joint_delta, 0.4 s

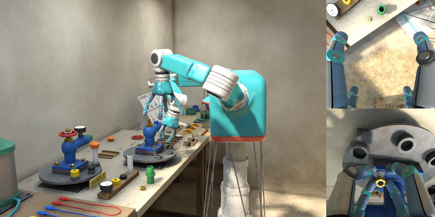R joints 93 18 -87 111 -111 85 -106, 354 20 114, 33 -2 -94, 72 65 24, 25, tips 0 -19 123, 20 0 123, 0 20 123, -19 0 123. L joints 53 103 -25 124 -62 102 -46, 304 402 327, 0 0 -100, 0 -100 0, 126, tips 0 73 123, 73 0 123, 0 -73 123, -73 0 123. Torso joints 449. Base. Camera 101 1750 605, 15 -97 -19, -99 -15 -2

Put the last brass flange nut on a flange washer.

R499506499505499499500498t500500500i500500500m500498499r502500499 L501499500500500501501500 B500500500
